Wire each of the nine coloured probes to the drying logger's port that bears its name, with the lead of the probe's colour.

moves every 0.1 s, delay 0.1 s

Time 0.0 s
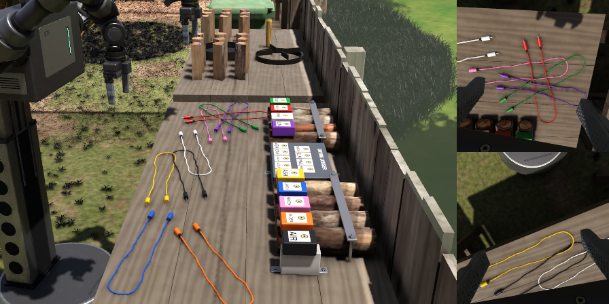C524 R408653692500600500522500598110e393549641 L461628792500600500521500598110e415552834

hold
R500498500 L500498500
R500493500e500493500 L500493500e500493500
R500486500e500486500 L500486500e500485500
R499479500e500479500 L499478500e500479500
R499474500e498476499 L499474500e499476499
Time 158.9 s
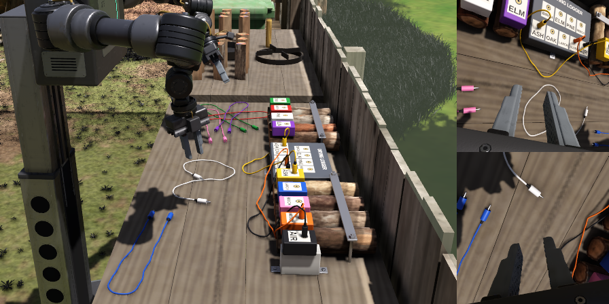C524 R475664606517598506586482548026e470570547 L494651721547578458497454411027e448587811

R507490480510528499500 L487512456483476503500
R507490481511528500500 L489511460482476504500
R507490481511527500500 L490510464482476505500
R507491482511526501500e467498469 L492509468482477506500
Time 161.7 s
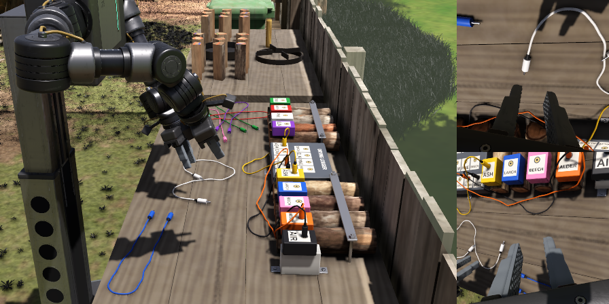C524 R492641560536585539527531409026e412571508 L469684627534594490529499596027e444654705

hold
L501500502500500500500
hold
hold
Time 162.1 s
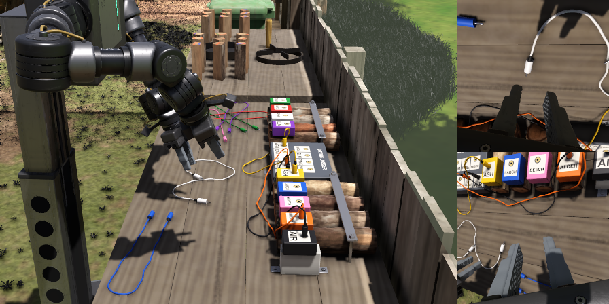C524 R492641560536585539527531409026e412571508 L469684627534594490529500596027e444654705

hold
L502505499500500498500
L504512498499500496500
L507522496497500492500
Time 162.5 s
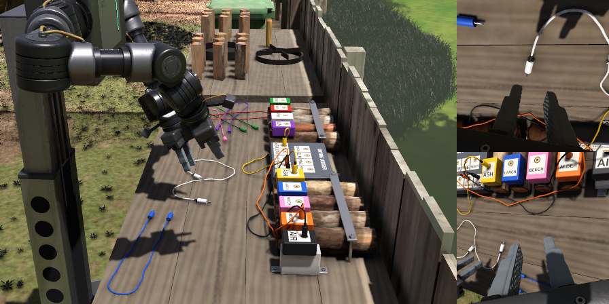C524 R492641560536585539527531409026e412571508 L470686626536593490529499596027e444654705

L508530494496499488500
L510536492495499485500
L511538491495499485500
L512534493496499489500
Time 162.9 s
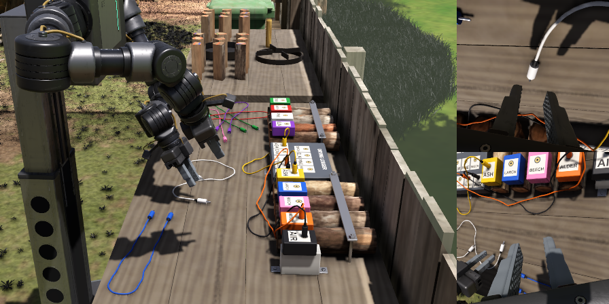C524 R492641560536585539527531409026e412571508 L474700623553584486528499596027e445653707

L510528495
L506521498
L502514499
L500508500e499501502
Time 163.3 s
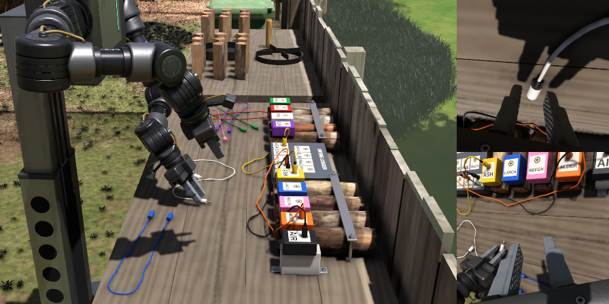C524 R492641560536585539527531409026e412571508 L477709622557581484527500596027e442655705

L500505500499501500473
hold
L500501500500500500500
hold
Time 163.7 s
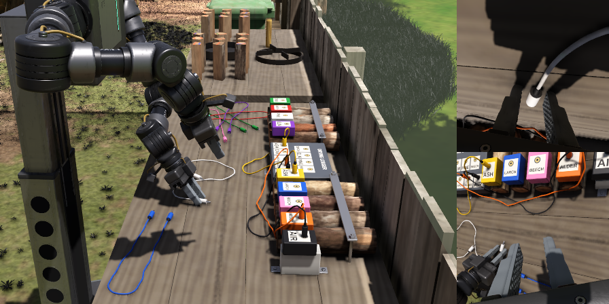C524 R492641560536585539527531409026e412571508 L477710622557581484527500596013e442655706

hold
hold
hold
hold
L500496500
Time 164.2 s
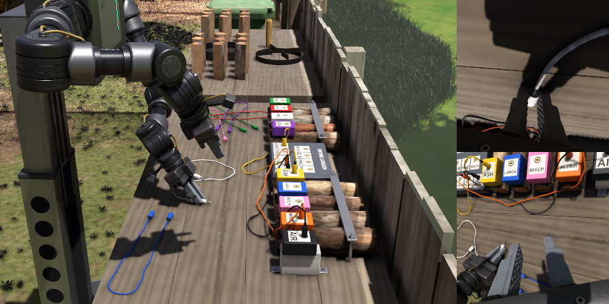C524 R492641560536585539527531409026e412571508 L477710622557581484527500596012e442655706

L500491500
L501483501
L501476504
L504466511503504499500
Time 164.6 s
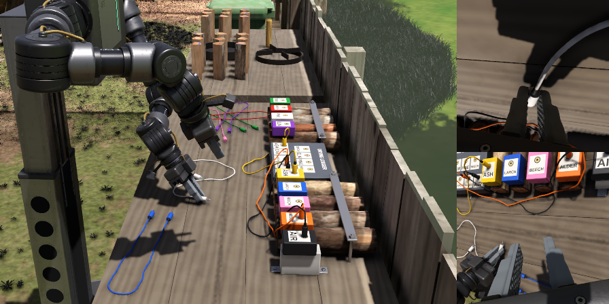C524 R492641560536585539527531409026e412571508 L477706622557581484528500596012e445653707

L506459518507508498500
L510453528511513497500
L513452537514517496500
L516457544517521495500
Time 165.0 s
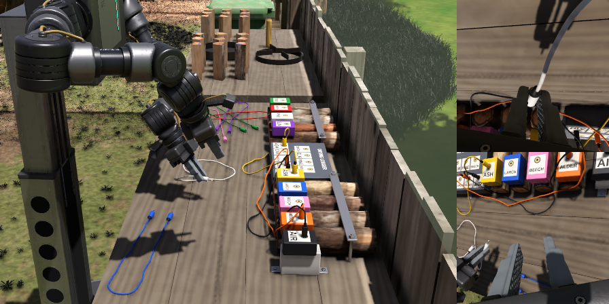C524 R492641560536585539527531409026e412571508 L480689630557581484540489591012e457648717

L516466547519522494500
L515475547519522494500
L514481545519522494500
L512487541519522494500
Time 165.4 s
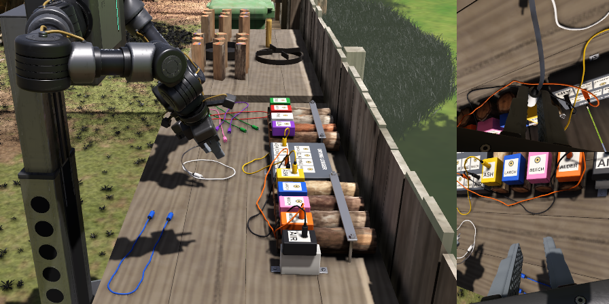C524 R492641560536585539527531409026e412571508 L486676649558580487563465569012e461646733

L512489538519522493500
L511490536519522493500
L511490535519522494500
L510491533520521494500
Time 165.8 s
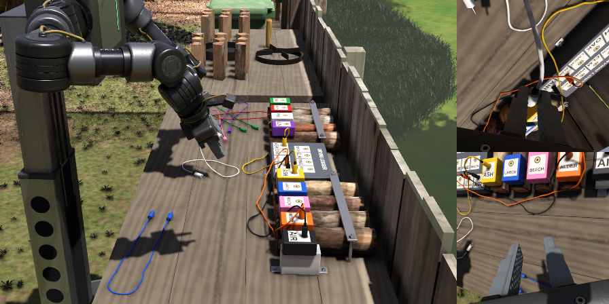C524 R492641560536585539527531409026e412571508 L490671664562578489576445535012e461645747

L510491532520521494500
L510490531520521493500
L510491531520521494500
L510491530520520493500e500488529
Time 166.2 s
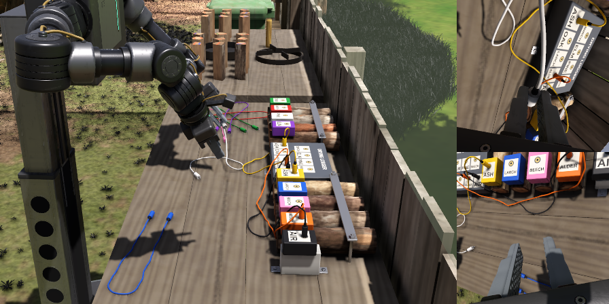C524 R492641560536585539527531409026e412571508 L494667677565575491575434494012e459642759

L509492530520520494500e499487530
L510491531521520493500
L509491531521519494500
L510490533521519494500
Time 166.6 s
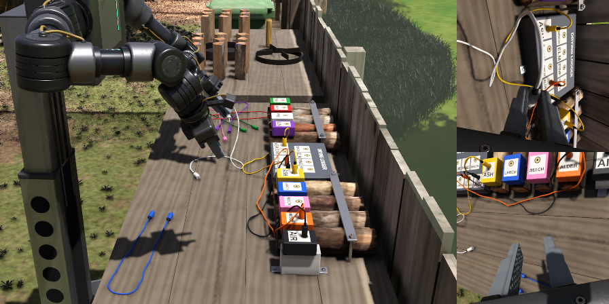C524 R492641560536585539527531409026e412571508 L498664689570571493562435456012e458636771

L510491534521519494500
L511492535522519493500
L513493536522519493500
L515494540523518494500
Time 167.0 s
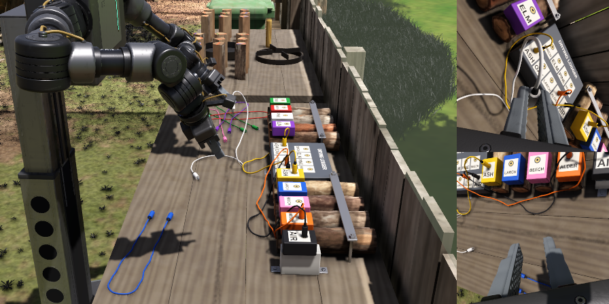C524 R492641560536585539527531409026e412571508 L503660703574567495540449424012e455629785

L516497543523518495500
L519500547523517494500
L522503550522517494500e478471537
L526505554522516494500e475473534
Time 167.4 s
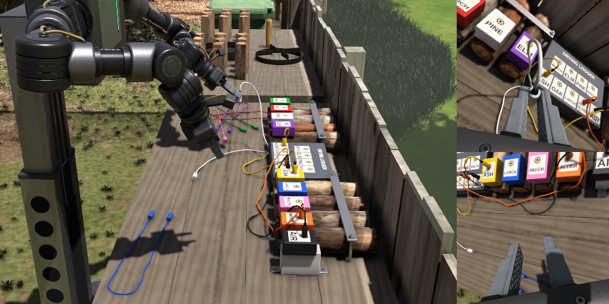C524 R492641560536585539527531409026e412571508 L510660721578562497516475404012e447618800

L524511552520514496500e475478528
L521507542514510497500
L514505529507505498500
L507502515503502499500
